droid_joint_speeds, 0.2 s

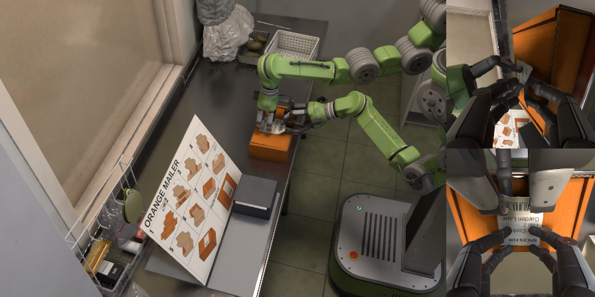R joints -26 19 53 34 46 -130 -19, 571 33 886, 5 0 -100, -2 100 0, 27, tips 18 -22 146, 18 21 146, -18 22 147, -18 -22 147. L joints -44 -41 54 90 -30 -73 71, 500 33 905, 89 8 -44, -45 6 -89, 12, tips 19 17 146, 18 -11 146, -18 -10 146, -18 17 146. Torso joints 677. Base. Camera 350 1110 1998, 23 -62 -75, -96 -29 -5

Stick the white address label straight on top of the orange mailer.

[0.01, 0.05, -0.12, -0.01, -0.07, 0.12, -0.08, 0.78, 0.000, 0.000, 0.000, 0.000, 0.000, 0.000, 0.000, 0.000, 0.000, 0.000, -0.006, 0.000, 0.02, 0.02, 0.00, -0.02, 0.01, 0.02, -0.02, 0.91, 0.000, 0.000, 0.000, 0.000, 0.000, 0.000, 0.000, 0.000, 0.000, 0.000, 0.006, 0.003, -0.001, 0.000, 0.000, 0.00]
